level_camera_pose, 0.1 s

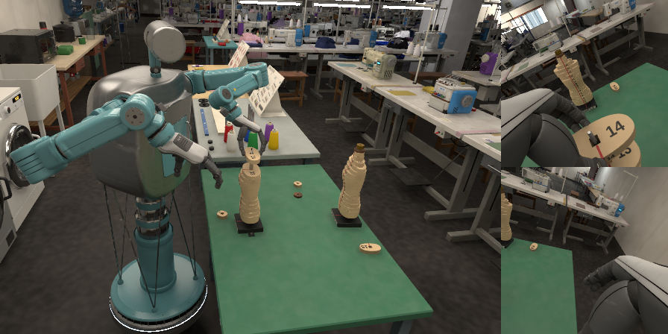R -114 443 794, 9 95 29, 95 0 -30, 96, tips 15 -11 123, 21 103 125, 4 104 125. L 27 547 1182, 6 95 -30, -98 0 -19, 45, tips 16 -19 124, 21 -79 125, 4 -79 125. Base. Camera 866, 2 46 89, 100 -4 0
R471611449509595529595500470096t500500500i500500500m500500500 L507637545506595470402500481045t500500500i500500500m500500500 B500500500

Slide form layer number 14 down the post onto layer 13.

R471611448t500499500i500501500 L507643545506595470402500481031t502469491i499520495m500513497
